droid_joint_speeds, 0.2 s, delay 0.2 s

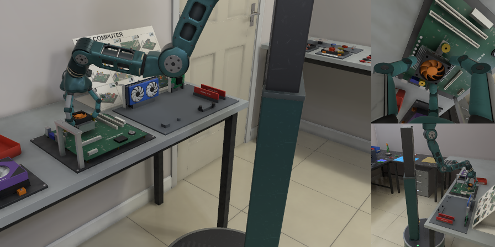R joints -12 15 86 -27 -70 -138, 524 48 72, 1 -1 -100, -88 47 -1, 80, tips 0 -47 152, 41 24 152, -43 25 152. Torso joints 777. Base. Camera -83 1042 579, 21 -88 -43, -97 -25 2

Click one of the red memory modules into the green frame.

[0.00, 0.01, 0.08, 0.01, -0.08, -0.04, 0.46, 0.000, 0.000, 0.000, 0.000, 0.000, 0.000, 0.000, 0.000, 0.000, 0.000, 0.000, 0.000, 0.00]
